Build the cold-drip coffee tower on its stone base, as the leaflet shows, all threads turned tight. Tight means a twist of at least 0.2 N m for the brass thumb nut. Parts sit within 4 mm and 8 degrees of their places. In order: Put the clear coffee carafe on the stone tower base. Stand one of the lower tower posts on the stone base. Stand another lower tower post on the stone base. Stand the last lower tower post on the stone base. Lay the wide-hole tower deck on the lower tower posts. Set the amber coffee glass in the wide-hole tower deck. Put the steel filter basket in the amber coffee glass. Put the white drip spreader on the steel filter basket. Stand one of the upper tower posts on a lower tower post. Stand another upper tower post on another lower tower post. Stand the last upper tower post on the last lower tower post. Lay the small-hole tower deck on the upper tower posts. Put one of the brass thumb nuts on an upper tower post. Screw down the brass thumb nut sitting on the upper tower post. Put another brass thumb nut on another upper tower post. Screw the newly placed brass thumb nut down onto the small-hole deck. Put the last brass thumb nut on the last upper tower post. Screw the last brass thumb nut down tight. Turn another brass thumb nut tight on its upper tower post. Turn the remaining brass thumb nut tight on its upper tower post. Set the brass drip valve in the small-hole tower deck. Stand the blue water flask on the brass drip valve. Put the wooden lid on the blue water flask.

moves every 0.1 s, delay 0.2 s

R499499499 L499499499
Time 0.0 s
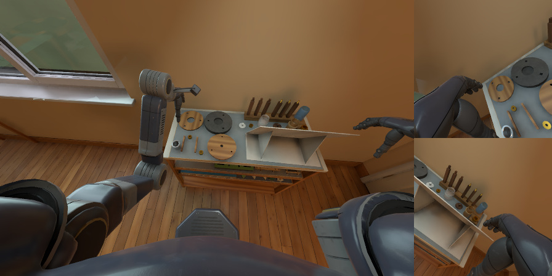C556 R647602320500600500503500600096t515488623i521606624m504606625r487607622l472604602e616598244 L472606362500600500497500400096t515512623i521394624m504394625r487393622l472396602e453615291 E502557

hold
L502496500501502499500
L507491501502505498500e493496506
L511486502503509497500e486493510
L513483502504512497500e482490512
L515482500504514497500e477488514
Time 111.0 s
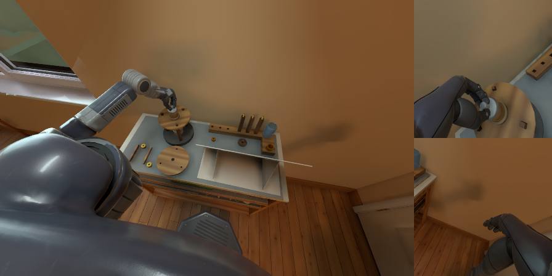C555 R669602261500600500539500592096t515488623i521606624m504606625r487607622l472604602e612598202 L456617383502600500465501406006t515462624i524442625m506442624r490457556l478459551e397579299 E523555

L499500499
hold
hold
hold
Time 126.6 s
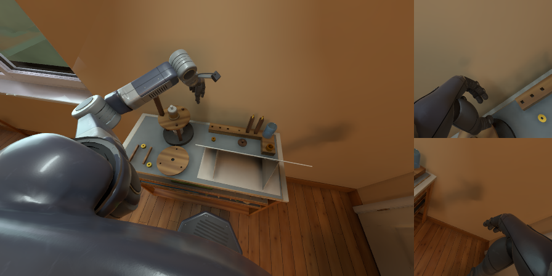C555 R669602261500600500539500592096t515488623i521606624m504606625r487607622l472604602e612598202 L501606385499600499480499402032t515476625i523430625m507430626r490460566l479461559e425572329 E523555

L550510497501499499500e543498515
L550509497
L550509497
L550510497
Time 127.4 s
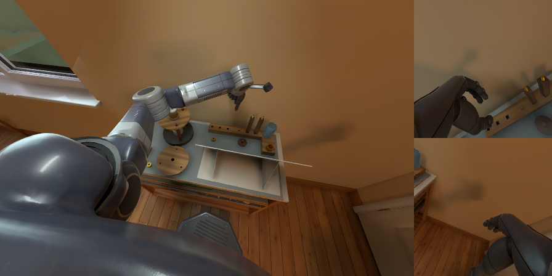C555 R669602261500600500539500592096t515488623i521606624m504606625r487607622l472604602e612598202 L544614384500600499481499402032t515476625i523430625m507430626r490460566l479461559e465571337 E523555

L534509497501499500500e538497491
L519511498
L507510499
L500505500
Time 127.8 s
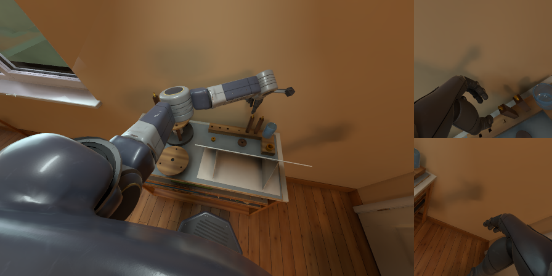C555 R669603261500600500539500592096t515488623i521606624m504606625r487607622l472604602e611598202 L562620383499600499482499402032t515476625i523430625m507430626r490460566l479461559e481570334 E523555

hold
hold
hold
L499508499
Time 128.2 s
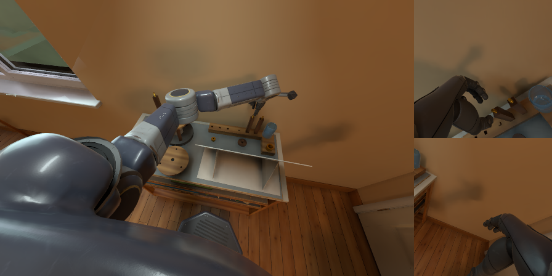C555 R669602261500600500539500592096t515488623i521606624m504606625r487607622l472604602e612598202 L563621383500600500482500402032t515476625i523430625m507430626r490460566l479461559e482571334 E523555

L499516499
L498519499
L498517499
L498517499
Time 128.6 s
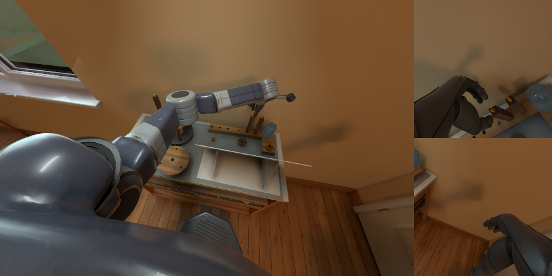C555 R669602261500600500539500592096t515488623i521606624m504606625r487607622l472604602e612598202 L563627383500600500482499402032t515476625i523430625m507430626r490460566l479461559e482574333 E523555

L499516499
L499515499
L499512499
L498507499
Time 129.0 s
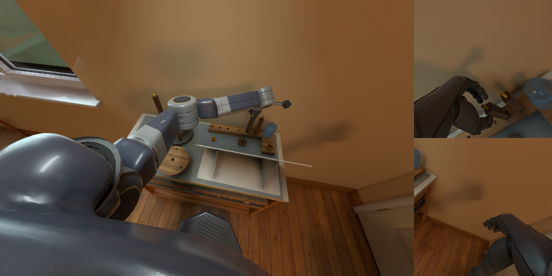C555 R669602261500600500539500592096t515488623i521606624m504606625r487607622l472604602e612598202 L563634383500600499482499402032t515476625i523430625m507430626r490460566l479461559e483577332 E523555

hold
hold
hold
hold
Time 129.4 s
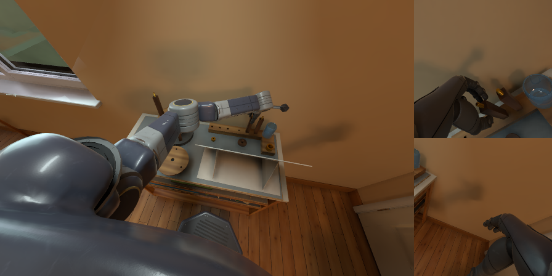C555 R669602261500600500539500592096t515488623i521606624m504606625r487607622l472604602e612598202 L563636383500600500482500402032t515476625i523430625m507430626r490460566l479461559e483578331 E523555

hold
L498499500
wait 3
Lt500494500i500505500m500506500
hold
Lt500494500m500506500
Lt500495500i500505500m500506500
Lt500495500i500505500m500506500
